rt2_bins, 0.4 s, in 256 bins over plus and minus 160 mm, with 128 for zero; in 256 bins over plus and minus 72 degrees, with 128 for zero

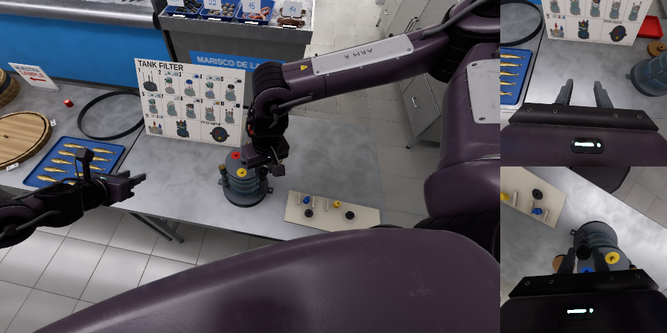R 403 -146 189, 0 0 -100, -5 100 0, 33. L 496 217 187, 63 -33 -70, -47 -88 0, 40. Base. Head -17 58. Camera 121 -19 712, 50 -15 -85, -29 -96 0

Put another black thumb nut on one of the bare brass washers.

0 127 126 140 128 128 131 170 128 128 128 128 128 128 162 128 128 128 128 128
